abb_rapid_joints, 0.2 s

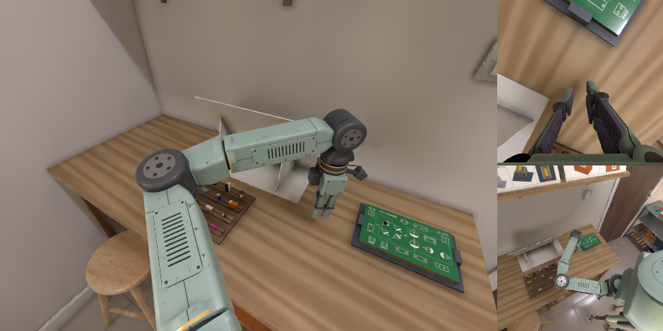R joints -31 95 78 111 81 98 9, 643 -192 73, 1 -2 -100, -100 0 -1, 21. Torso joints 619. Base. Camera 242 1 540, 78 1 -62, 1 -100 0
MoveAbsJ [-31.3,95.4,78.4,110.7,81.1,97.9,9.5], vmax, fine, tool0;
g_MoveTo 20.9;
Set_torso [618.7];
Set_base [0.0,0.0,0.0];

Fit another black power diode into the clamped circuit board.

MoveAbsJ [-39.5,96.8,78.9,113.3,79.1,97.0,19.5], vmax, fine, tool0;
Set_base [-0.1,-0.2,0.0];
